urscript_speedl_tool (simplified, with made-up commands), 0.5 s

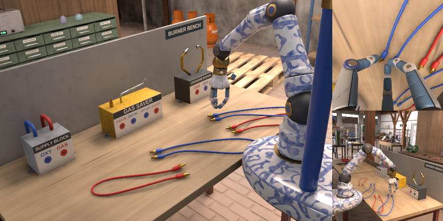R 188 681 1402, -7 100 -3, 15 -2 -99, 15, tips 0 -30 147, 8 4 147, -8 4 147. Base. Camera 743, -3 44 90, 100 6 0

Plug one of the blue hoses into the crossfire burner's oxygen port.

speedl(in_tool([0.029, 0.007, 0.091, 0.00, 0.00, 0.01]), a=5)
rq_move(228)
set_thumb([0.000, 0.000, 0.000])
set_index([0.000, 0.000, 0.000])
set_middle([0.000, 0.000, 0.000])
set_base([0.000, 0.000, 0.000])
